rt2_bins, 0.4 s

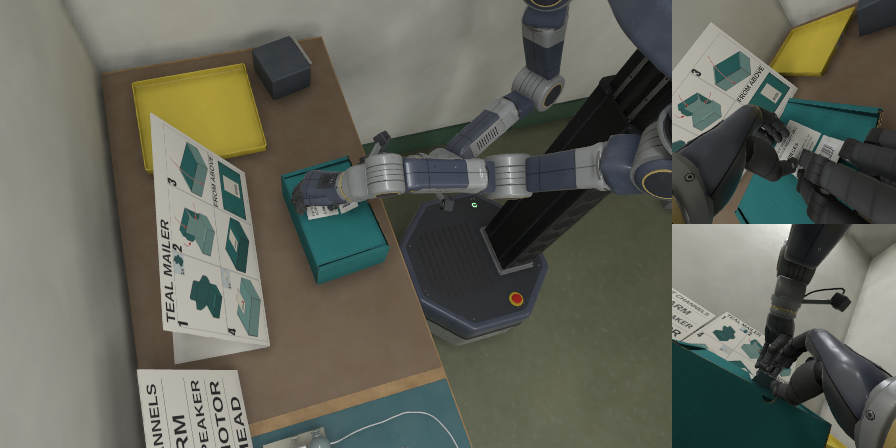R 497 -16 124, 94 5 -34, 34 2 94, 27, tips 16 23 124, 24 65 125, 6 65 125, -10 40 63, -22 39 57. L 572 -16 103, 2 -2 -100, -82 57 -3, 34, tips 15 -21 124, 21 -71 125, 4 -70 125, -13 -72 122, -27 -74 109. Base. Camera 735 460 1058, -17 -39 -90, -96 28 6

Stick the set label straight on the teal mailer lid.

0 123 128 128 128 128 128 187 128 131 128 128 128 128 128 128 128 128 128 130 128 128 129 128 128 127 128 128 128 162 128 128 128 127 127 129 128 127 128 128 128 128 128 128 128 128 128 128
